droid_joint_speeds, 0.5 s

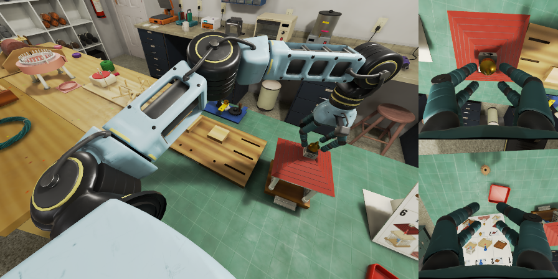R joints 146 79 -121 112 -71 109 114, 379 -369 320, 0 0 -100, -17 99 0, 26, tips 19 -22 131, 19 21 131, -19 22 131, -19 -21 131. L joints 108 10 -106 62 -69 88 161, 557 44 234, 0 0 -100, -37 93 0, 35, tips 19 25 131, 19 -26 131, -19 -25 131, -19 25 131. Torso joints 751. Base. Camera 112 52 590, 49 46 -74, 68 -73 0

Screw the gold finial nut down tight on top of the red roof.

[0.00, 0.00, 0.00, 0.00, 0.00, 0.00, 0.00, 0.77, 0.000, 0.000, 0.000, 0.000, 0.000, 0.000, 0.000, 0.000, 0.000, 0.000, 0.000, 0.000, 0.00, 0.00, 0.00, 0.00, 0.00, 0.00, 0.00, 0.93, 0.000, -0.021, 0.001, 0.000, 0.019, 0.000, 0.000, 0.019, 0.000, 0.000, -0.018, 0.000, 0.000, 0.000, 0.000, 0.000]
